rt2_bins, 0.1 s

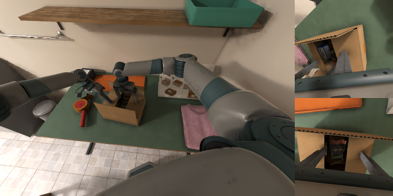R 625 -76 932, -2 -2 -100, -62 -79 2, 125. L 651 50 932, -19 -41 -89, 60 67 -43, 0. Base. Head -22 52. Camera 125 -29 1563, 57 -23 -79, -37 -93 0

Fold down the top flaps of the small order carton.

0 129 129 125 128 128 128 0 128 130 136 128 128 128 255 128 128 128 128 128
